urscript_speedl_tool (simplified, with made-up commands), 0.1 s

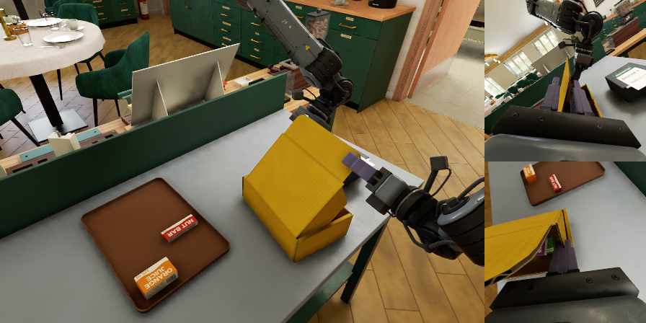R 124 496 666, -61 72 -34, -47 2 88, 2. L 236 398 492, -50 0 87, 63 69 36, 24. Base. Camera 628, 0 63 78, 100 0 0

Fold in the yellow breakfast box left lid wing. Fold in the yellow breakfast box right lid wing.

right: speedl(in_tool([0.003, 0.002, -0.004, 0.01, -0.03, 0.01]), a=5)
right: rq_move(141)
left: speedl(in_tool([0.002, 0.002, -0.001, 0.00, 0.00, 0.00]), a=5)
left: rq_move(198)
set_base([0.000, 0.000, 0.00])
